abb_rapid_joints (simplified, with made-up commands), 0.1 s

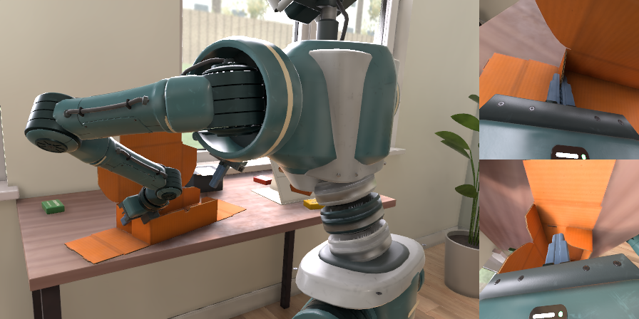R joints 91 56 -112 109 -92 41 -51, 472 -178 93, 25 41 -88, -93 -14 -33, 0. L joints 81 27 -122 108 15 -72 115, 511 110 38, 77 4 -63, 4 -100 0, 2. Torso joints 347. Base. Camera -316 641 410, 63 -75 -20, -76 -65 4
T_ROB_R: MoveAbsJ [91.2,56.5,-111.8,108.8,-92.3,41.5,-51.1], v10, fine, tool0;
T_ROB_R: g_MoveTo 0.0;
T_ROB_L: MoveAbsJ [81.2,27.4,-121.7,108.2,14.7,-72.3,115.1], v10, fine, tool0;
T_ROB_L: g_MoveTo 2.0;
Set_torso [346.7];
Set_base [0.0,0.0,0.0];

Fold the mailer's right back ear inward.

T_ROB_R: MoveAbsJ [87.6,56.1,-109.9,99.6,-88.8,37.0,-65.6], v400, fine, tool0;
T_ROB_R: g_MoveTo 0.5;
T_ROB_L: MoveAbsJ [79.0,26.4,-123.0,106.6,9.5,-74.2,117.6], v100, fine, tool0;
T_ROB_L: g_MoveTo 0.0;
Set_base [-0.1,0.0,0.0];
